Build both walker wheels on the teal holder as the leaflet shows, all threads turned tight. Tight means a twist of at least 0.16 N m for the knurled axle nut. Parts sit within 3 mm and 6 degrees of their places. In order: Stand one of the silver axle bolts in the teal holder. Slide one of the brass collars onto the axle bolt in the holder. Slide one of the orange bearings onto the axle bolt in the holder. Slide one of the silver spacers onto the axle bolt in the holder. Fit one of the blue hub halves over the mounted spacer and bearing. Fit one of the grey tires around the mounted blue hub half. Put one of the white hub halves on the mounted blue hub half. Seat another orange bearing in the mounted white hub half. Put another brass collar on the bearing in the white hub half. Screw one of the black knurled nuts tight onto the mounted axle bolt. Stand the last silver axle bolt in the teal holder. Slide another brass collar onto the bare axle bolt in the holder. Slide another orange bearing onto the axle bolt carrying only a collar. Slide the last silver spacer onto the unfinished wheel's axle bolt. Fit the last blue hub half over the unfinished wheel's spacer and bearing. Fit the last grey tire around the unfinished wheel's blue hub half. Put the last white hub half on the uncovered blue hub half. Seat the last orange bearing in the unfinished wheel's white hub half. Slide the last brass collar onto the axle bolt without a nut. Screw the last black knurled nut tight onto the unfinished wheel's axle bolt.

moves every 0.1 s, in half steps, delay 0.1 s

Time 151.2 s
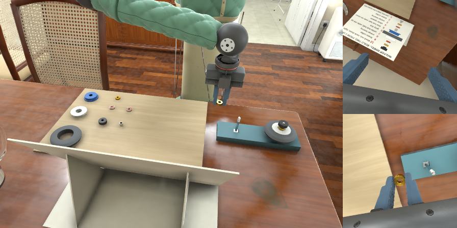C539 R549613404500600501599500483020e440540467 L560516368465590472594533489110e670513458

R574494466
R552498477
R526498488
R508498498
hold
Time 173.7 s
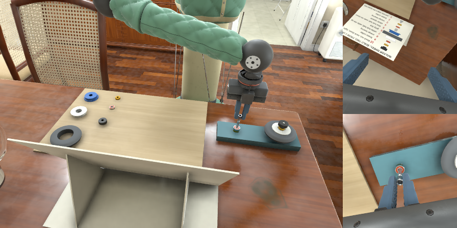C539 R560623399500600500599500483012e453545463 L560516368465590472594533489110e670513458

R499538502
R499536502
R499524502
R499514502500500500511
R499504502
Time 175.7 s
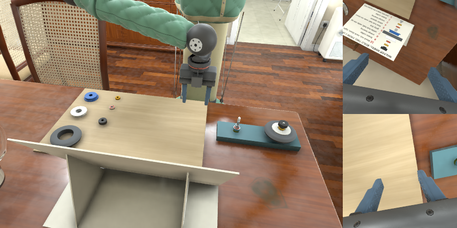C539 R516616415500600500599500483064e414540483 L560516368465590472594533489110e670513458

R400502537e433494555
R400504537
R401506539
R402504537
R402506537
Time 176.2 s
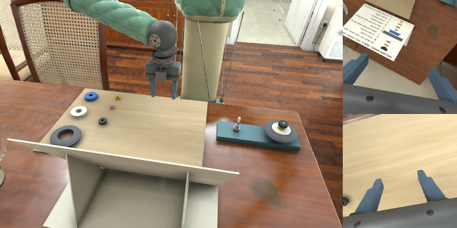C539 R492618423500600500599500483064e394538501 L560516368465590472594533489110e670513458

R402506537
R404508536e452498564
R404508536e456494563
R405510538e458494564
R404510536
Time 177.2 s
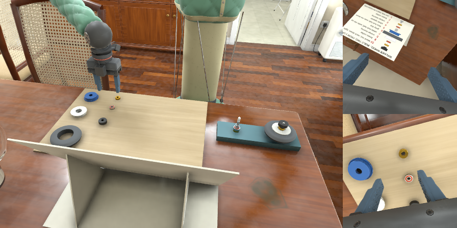C539 R435626443500600500599500483064e369535543 L560516368465590472594533489110e670513458

R410524534e483494549
R429524527
R449520519
R475514514
hold
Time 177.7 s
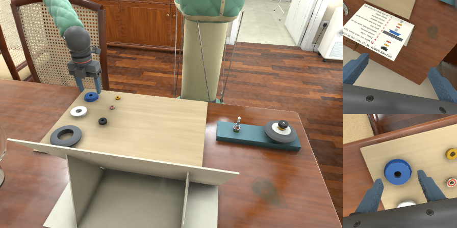C539 R421632449500600500599500483064e365534555 L560516368465590472594533489110e671513458

R501496502
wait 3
R502496501
R504494501
hold
hold
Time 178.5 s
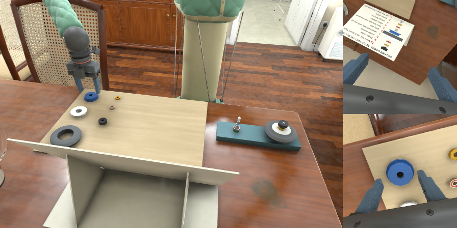C539 R421632449500600500599500483064e365534555 L560516368465590472594533489110e670513458

hold
R502506501
R502518501
R501522502
R501520502
R502514501
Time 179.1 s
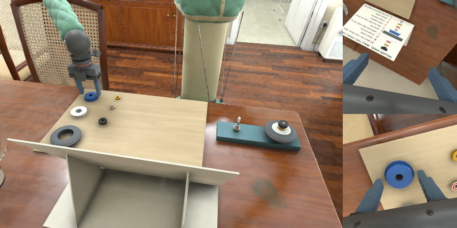C539 R421636449500600500599500483064e365536554 L560516368465590472594533489110e670513458

R502506501
R502500501
hold
R502496501500500500479
hold
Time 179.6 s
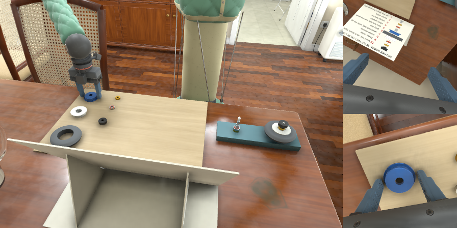C539 R421638449500600500599500483064e366536553 L560516368465590472594533489110e670513458

hold
hold
R504494501
R516476497500500500493
R533458491500500500504
R560454478
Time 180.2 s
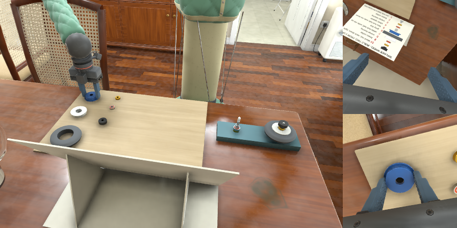C539 R423635448500600500599500483049e366536552 L560516368466590472594533489110e670513458

R585458469
R598464464e530504416
R600468463e537506410
R602472462e539510412
R602476464e543510411
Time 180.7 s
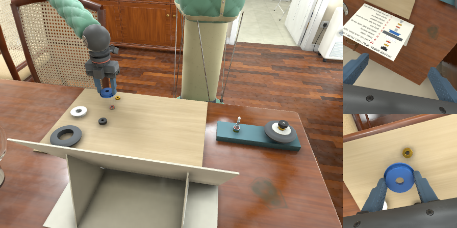C539 R446626438500600500599500483049e373536533 L560517368465590473594533489110e670513458

R602478464e550508406
R603478462
R602482462
R602484464
R603484462
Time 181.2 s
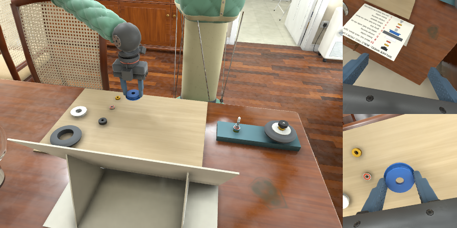C539 R474621428500600501599500483049e386538511 L560517368465590472594533489110e670513458

R602484462e571506413
R604486464
R602486462
R602486464
R604486464
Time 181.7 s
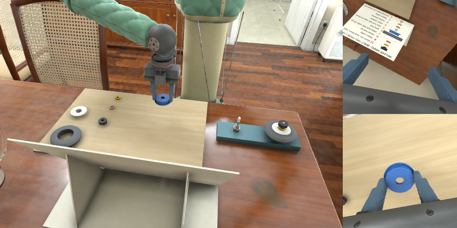C539 R502618417500600501599500483049e405539490 L560516368465590472594533489110e670513458

R602490462
R602490462
R603490462e598508434
R605490461e603508437
R602494462e602510443
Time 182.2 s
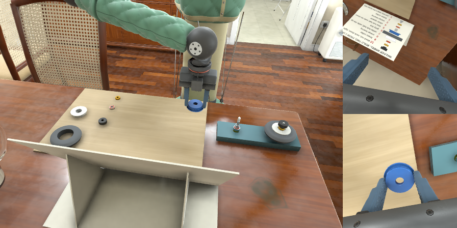C539 R530617406500600501599500483049e428540473 L560517368465590472594533489110e670513458

R598496465
R585498471
R560500478
R532500489498500499500
hold
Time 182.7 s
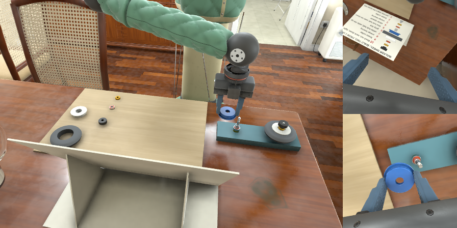C539 R552617397500600501599500483049e446541465 L561517368465590472594533489110e670513458

hold
hold
hold
hold
R499498502
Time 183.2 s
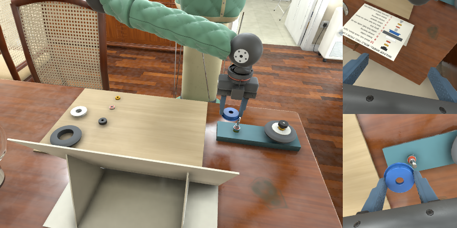C539 R552617397500600500599500483049e446541465 L560516368465590472594533489110e670513458

R497498503
hold
hold
hold
hold
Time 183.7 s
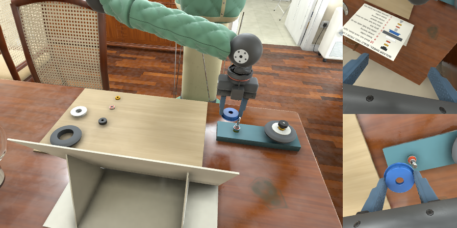C539 R552617397500600500599500483049e446542465 L560516368465590472594533489110e670513458

R518496503
R537498506
R542500507
R529504506
R516512506
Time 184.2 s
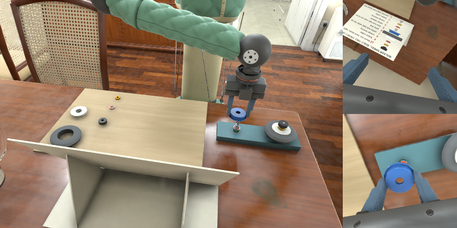C539 R559618398500600500599500483049e452542463 L561517368465590472594533489110e670513458

R503522503
R496528501
R498532501
R499534502
R499530502
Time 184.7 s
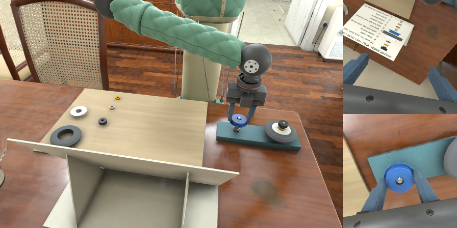C539 R560627398500600500599500483049e453547463 L560516368465590472594533489110e670513458

R499524502
R499518502
R499516504
R499520502
R499522502
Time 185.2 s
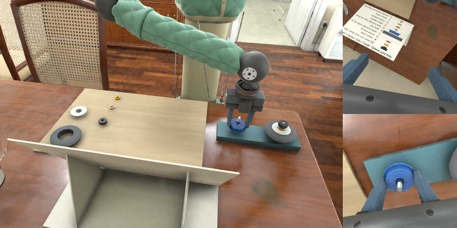C539 R560630398500600500599500483049e454549463 L560516369465590472594533489110e670513458

hold
hold
R496520501
hold
R499486502
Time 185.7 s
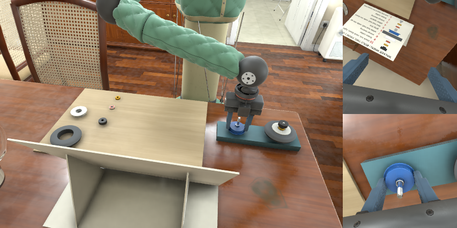C539 R560633398500600500599500483049e454550463 L560517368465590473594533489110e670513458

R499474504
R499476504
R499488502
R498500501
R498506501
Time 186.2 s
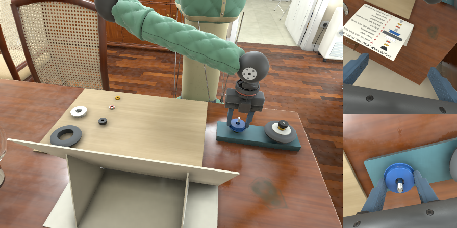C539 R560630398500600500599500483049e454549463 L560516368465590472594533489110e670513458

hold
hold
R499496502
hold
hold
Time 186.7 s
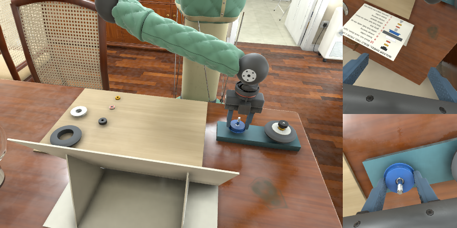C539 R560631398500600500599500483049e454549463 L560516368465590472594533489110e670513458

R499502502
R499508502
R499508502
hold
hold
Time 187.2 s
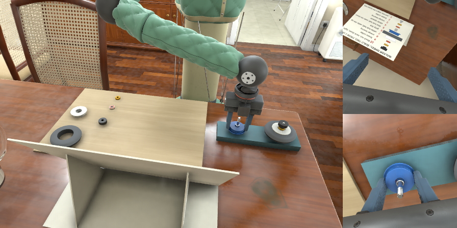C539 R560633398500600500599500483049e454550463 L560516368465590472594533489110e670513458

hold
hold
R499496502500500500511
hold
hold
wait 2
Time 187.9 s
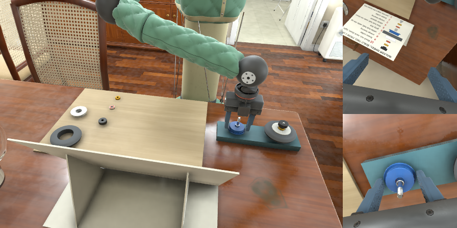C539 R560633398500600500599500483060e454550463 L560516368465590472594533489110e670513458

R499476502
R496448501500500500540
R479428500500500500540
R457426502500500500529
R427442498
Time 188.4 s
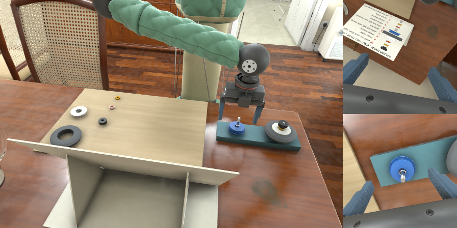C539 R556620398500600500599500483110e449543464 L560516368465590472594533489110e670513458

R403468497
R388486495
R386490495
R391494496
R391498496
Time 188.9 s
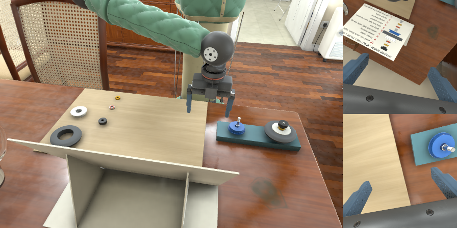C539 R524616396500600500599500483110e428540473 L560516368465590472594533489110e670513458

R388500495
R391500496e451500533
R388502495e452498535
R388502495e456500534
R391504496
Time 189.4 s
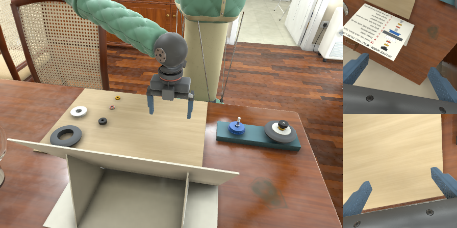C539 R494617395500600500599500483110e410538485 L560517368465590472594533489110e670513458

R390504494
R393506496
R391508496
R393508496
R390508494
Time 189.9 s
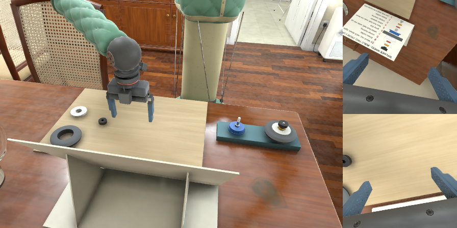C539 R464620393501600500599499483110e397539497 L560516368465590472594533489110e670513458

R394510495e483504520
R391512496
R395514497
R393516496
R396520495
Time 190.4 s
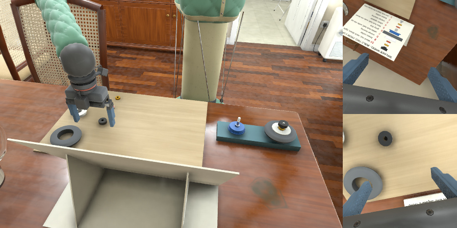C539 R437624391501600500599499483110e390539507 L560516368465590472594533489110e671513458

R397522496
R416524497
R437524497
R465516500
R488502501
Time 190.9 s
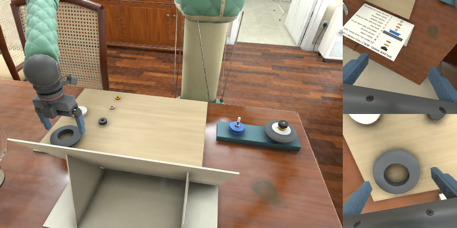C539 R416631390501600500599500483110e387542510 L560516368466590472594533489110e671513458

hold
hold
hold
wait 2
R505494503
hold
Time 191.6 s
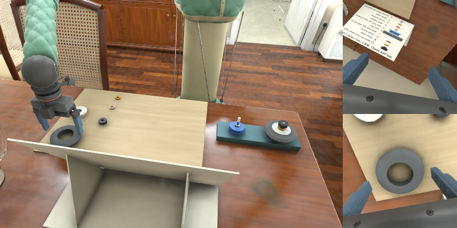C539 R416631390500600500599500483110e387542510 L560516368466590472594533489110e671513458

hold
hold
R501510502
R501524502
R501532502e522518475
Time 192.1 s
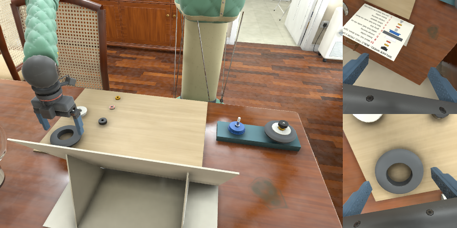C539 R416633390500600500599500483110e388543510 L560516368465590472594533489110e671513458

R501528502
R502518501
R502508501
R502500501
hold
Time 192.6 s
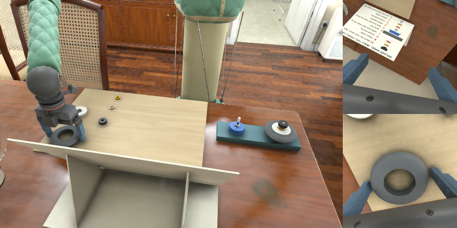C539 R416639390500600500599500483110e389544509 L560516368465590472594533489110e671513458

R501496502500500500483
hold
R502496501
hold
hold
